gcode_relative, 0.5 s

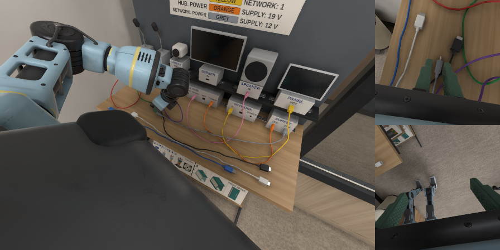R 433 -276 307, 0 0 -100, 0 -100 0, 110. L 426 482 55, -13 56 -82, 97 22 0, 19. Base. Head 44 50. Camera 175 54 511, 46 45 -77, 70 -71 0

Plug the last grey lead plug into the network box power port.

T2 G91 G1 X5.9 Y4.7 Z-3.4 A-0.1 B0.0 C-0.7 S19.4
